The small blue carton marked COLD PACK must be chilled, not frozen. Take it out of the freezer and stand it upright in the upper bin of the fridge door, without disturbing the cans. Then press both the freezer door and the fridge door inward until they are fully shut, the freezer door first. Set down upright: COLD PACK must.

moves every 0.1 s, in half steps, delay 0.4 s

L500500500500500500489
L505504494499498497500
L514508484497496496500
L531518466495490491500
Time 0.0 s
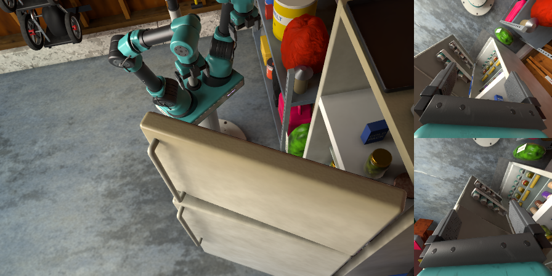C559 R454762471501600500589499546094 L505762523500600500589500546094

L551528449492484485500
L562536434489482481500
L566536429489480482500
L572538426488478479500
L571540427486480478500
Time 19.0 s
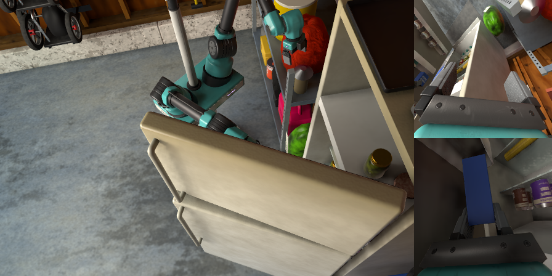C559 R561883364556569455563500577039 L562826541512598487574500567094

hold
R499504497
R495512496
R494530493
R495548491
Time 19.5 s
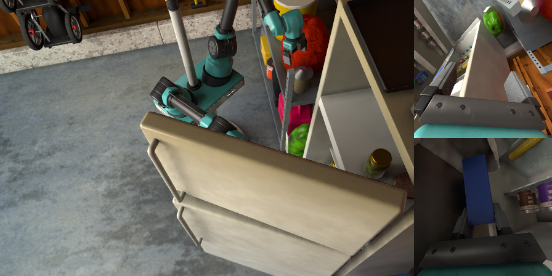C559 R560886361555569453565500576039 L562826541512598487574500567094

R498560495
R499564497
R500556500
R500542500
R499530502
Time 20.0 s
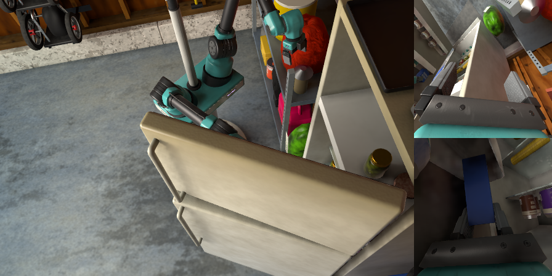C559 R559894360555569453565500576039 L562826541512598487574500567094

R498520499
R500512500
R500504500
hold
hold
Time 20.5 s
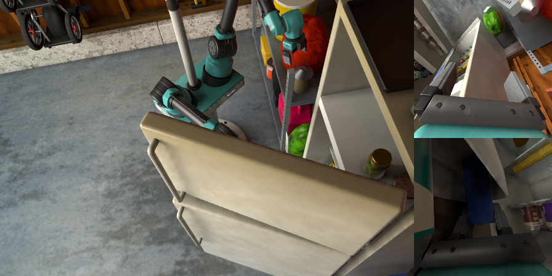C559 R559907360555569453565500576039 L562826541512598487574500567094

R500502500500500500513
hold
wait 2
R499496502
R493486506
R482466514
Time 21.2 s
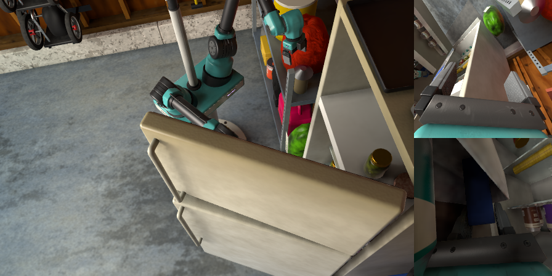C559 R559908360555569453565500576047 L562826541512598487574500567094

R468442527
R455434543504500502500
R442436557507498503500
R436448567510494507500
R430458573514494509500
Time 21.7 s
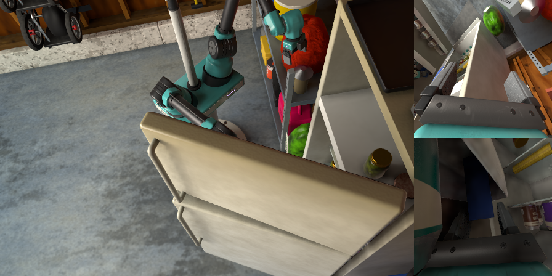C559 R557904361555569453565500576052 L562826541512598487574500567094

R429466577514494507500
R424470577514492507500
R422476572513492506497
R417478569512494503500
R414480566511494501497
